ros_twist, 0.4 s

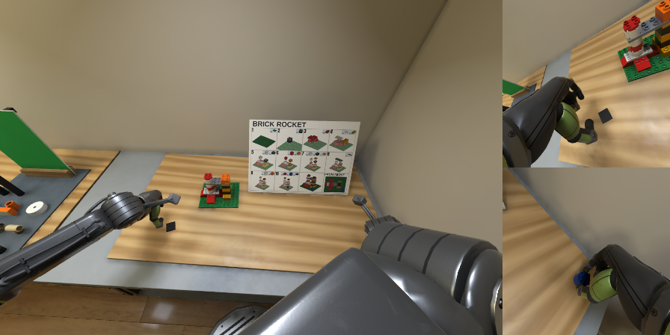R 79 -496 68, 3 0 -100, -30 -95 -1, 14, tips 15 25 124, 16 66 125, 7 44 70, -10 40 62, -21 39 56. L 518 46 107, -1 0 -100, -97 24 1, 27, tips 16 -17 106, 16 -76 107, 7 -43 74, -10 -40 66, -21 -39 59. Base. Head -31 46. Camera 89 -43 663, 60 -36 -72, -52 -86 0

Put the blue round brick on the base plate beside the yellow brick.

right_twist: {linear: {x: 0.194, y: 0.143, z: 0.016}, angular: {x: -0.01, y: 0.01, z: 0.50}}
right_gripper: {position: 0.000}
right_thumb: {thumb_x: 0.000, thumb_y: -0.009, thumb_z: 0.005}
right_index: {index_x: -0.001, index_y: 0.006, index_z: 0.005}
right_middle: {middle_x: 0.000, middle_y: 0.000, middle_z: -0.007}
right_ring: {ring_x: 0.000, ring_y: 0.000, ring_z: -0.006}
right_little: {little_x: -0.002, little_y: 0.000, little_z: -0.003}
left_twist: {linear: {x: 0.000, y: 0.000, z: 0.000}, angular: {x: 0.00, y: 0.00, z: 0.00}}
left_gripper: {position: 0.027}
left_thumb: {thumb_x: 0.000, thumb_y: 0.000, thumb_z: 0.000}
left_index: {index_x: 0.000, index_y: 0.000, index_z: 0.000}
left_middle: {middle_x: 0.000, middle_y: 0.000, middle_z: 0.000}
left_ring: {ring_x: 0.000, ring_y: 0.000, ring_z: 0.000}
left_little: {little_x: 0.000, little_y: 0.000, little_z: 0.000}
cmd_vel: {linear: {x: 0.000, y: 0.000}, angular: {z: 0.000}}
head: {pan: 0.00, tilt: 0.00}
